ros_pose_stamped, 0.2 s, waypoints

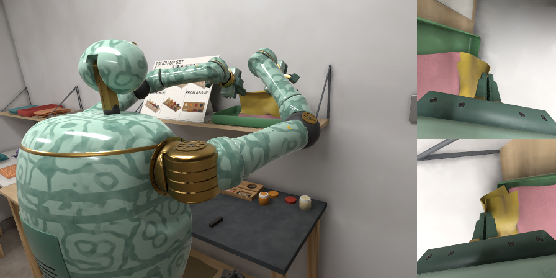R 689 -163 474, 86 -1 -51, -51 1 -86, 2. L 688 24 461, 87 1 -50, 50 -1 87, 2. Base. Camera -304 -580 613, 74 61 -28, 61 -79 -9
right_pose: {position: {x: 0.6892, y: -0.1634, z: 0.4740}, orientation: {x: -0.609, y: 0.620, z: -0.350, w: 0.351}}
right_gripper: {position: 0.0021}
left_pose: {position: {x: 0.6877, y: 0.0235, z: 0.4613}, orientation: {x: 0.613, y: 0.610, z: 0.358, w: 0.351}}
left_gripper: {position: 0.0022}
base: {forward: 0.0000, left: 0.0000, turn_left: 0.000}

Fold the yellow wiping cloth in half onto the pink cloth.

right_pose: {position: {x: 0.6775, y: -0.1630, z: 0.4658}, orientation: {x: -0.617, y: 0.626, z: -0.338, w: 0.336}}
right_gripper: {position: 0.0000}
left_pose: {position: {x: 0.6760, y: 0.0239, z: 0.4530}, orientation: {x: 0.620, y: 0.618, z: 0.343, w: 0.339}}
left_gripper: {position: 0.0000}
